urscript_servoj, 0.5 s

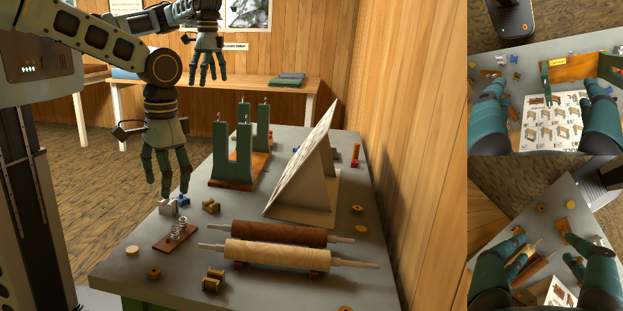R joints 111 23 -127 88 -67 64 89, 509 -119 203, 0 0 -100, -81 59 0, 56, tips 19 -35 131, 19 37 131, -19 37 131, -19 -37 131. L joints 117 70 -104 112 -77 97 124, 423 303 344, 0 0 -100, 13 99 0, 112, tips 19 66 131, 19 -66 131, -19 -66 131, -19 66 131. Torso joints 760. Base. Camera 821 -627 481, -30 88 -36, 95 32 1
servoj([1.9325, 0.4073, -2.2160, 1.5306, -1.1771, 1.1192, 1.5490]) # right
rq_move(128) # right
set_thumb([0.019, -0.035, 0.131]) # right
set_index([0.019, 0.037, 0.131]) # right
set_middle([-0.019, 0.037, 0.131]) # right
set_ring([-0.019, -0.037, 0.131]) # right
servoj([2.0436, 1.2268, -1.8103, 1.9579, -1.3447, 1.7012, 2.1642]) # left
rq_move(0) # left
set_thumb([0.019, 0.066, 0.131]) # left
set_index([0.019, -0.066, 0.131]) # left
set_middle([-0.019, -0.066, 0.131]) # left
set_ring([-0.019, 0.066, 0.131]) # left
set_torso([0.760])
set_base([0.000, 0.000, 0.0000])

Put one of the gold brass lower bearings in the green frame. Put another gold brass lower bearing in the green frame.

servoj([1.6104, 0.5345, -2.1869, 1.3249, -1.3741, 1.0084, 0.7362]) # right
rq_move(155) # right
set_thumb([0.019, -0.028, 0.130]) # right
set_index([0.019, 0.026, 0.130]) # right
set_middle([-0.019, 0.026, 0.130]) # right
set_ring([-0.019, -0.026, 0.130]) # right
servoj([2.0436, 1.2275, -1.8105, 1.9578, -1.3453, 1.7015, 2.1634]) # left
